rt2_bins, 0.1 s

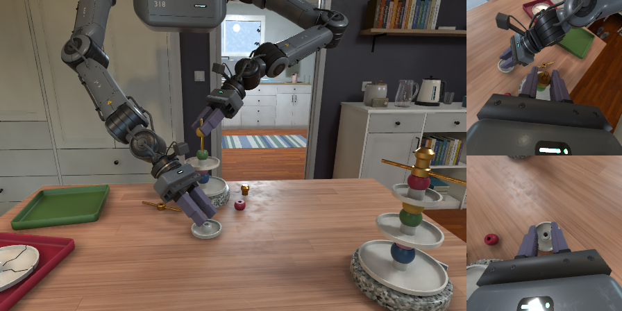R 606 8 871, 52 57 -64, 74 -67 0, 29. L 435 21 1030, 35 -68 -65, -89 -46 0, 27. Base. Camera 1161 -49 1186, -93 20 -30, 21 98 1

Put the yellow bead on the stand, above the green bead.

0 128 128 125 128 128 128 177 128 128 117 128 128 128 223 128 128 128
